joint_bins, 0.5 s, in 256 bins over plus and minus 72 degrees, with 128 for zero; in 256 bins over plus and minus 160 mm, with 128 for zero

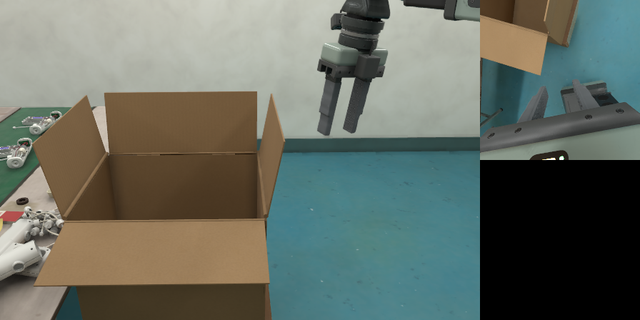R joints 91 56 7 -86 -1, 66 -594 1170, 12 -7 -99, -99 1 -12, 51. Torso joints 924. Camera 592 -26 1446, -45 -79 -41, -87 50 -1

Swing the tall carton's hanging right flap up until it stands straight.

128 106 156 143 145 117 128
